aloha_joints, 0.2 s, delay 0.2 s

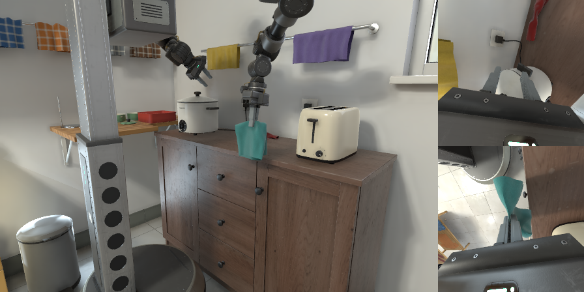R joints 75 41 -116 108 -64 -14 58, 374 -299 936, -16 -2 -99, 98 13 -16, 3. L joints 74 28 -123 133 28 -106 6, 474 154 1106, 78 11 -62, -61 -8 -78, 43. Torso joints 945. Base. Camera -315 -1018 1080, 58 79 -23, 80 -59 -1
[1.286, 0.482, -2.155, 2.327, 0.497, -1.848, 0.101, 0.39, 1.307, 0.709, -2.021, 1.884, -1.116, -0.240, 1.009, 0.02, 0.945, 0.000, 0.000, 0.000]

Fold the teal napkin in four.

[1.287, 0.482, -2.156, 2.327, 0.496, -1.847, 0.103, 0.39, 1.223, 0.675, -2.028, 1.771, -1.057, -0.253, 0.938, 0.03, 0.945, 0.000, 0.000, 0.000]
